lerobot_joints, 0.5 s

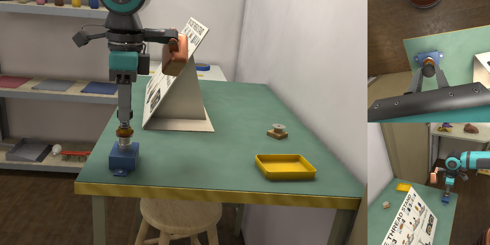R joints 0 5 99 0 76 -8, 700 0 114, 0 0 -100, -13 99 0, 29. Camera 832 -602 335, -2 93 -36, 100 5 7
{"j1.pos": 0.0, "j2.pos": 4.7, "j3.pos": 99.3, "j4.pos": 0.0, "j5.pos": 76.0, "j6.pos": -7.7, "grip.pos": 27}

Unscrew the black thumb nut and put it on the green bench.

{"j1.pos": 0.0, "j2.pos": 4.6, "j3.pos": 99.2, "j4.pos": 0.0, "j5.pos": 76.0, "j6.pos": -76.8, "grip.pos": 1}
